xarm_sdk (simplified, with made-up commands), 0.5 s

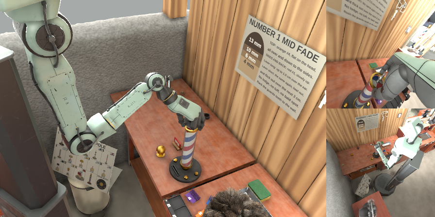R 465 -291 1063, 16 -14 -98, 10 -98 16, 35, tips 20 18 149, 20 90 150, 8 53 79, -13 51 71. Base. Camera -323 -575 1836, 68 37 -64, 51 -86 5
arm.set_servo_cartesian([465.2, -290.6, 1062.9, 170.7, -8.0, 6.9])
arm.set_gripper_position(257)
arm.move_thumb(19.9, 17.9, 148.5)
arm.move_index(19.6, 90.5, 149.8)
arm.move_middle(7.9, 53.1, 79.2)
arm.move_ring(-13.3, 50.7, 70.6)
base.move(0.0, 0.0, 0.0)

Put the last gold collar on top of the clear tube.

arm.set_servo_cartesian([465.5, -292.4, 1053.0, 180.0, -8.0, 5.7])
arm.set_gripper_position(145)
arm.move_thumb(20.3, 23.6, 148.0)
arm.move_index(20.0, 85.7, 149.3)
arm.move_middle(7.9, 53.2, 80.0)
arm.move_ring(-13.3, 50.7, 70.5)
base.move(0.1, 0.0, 0.0)
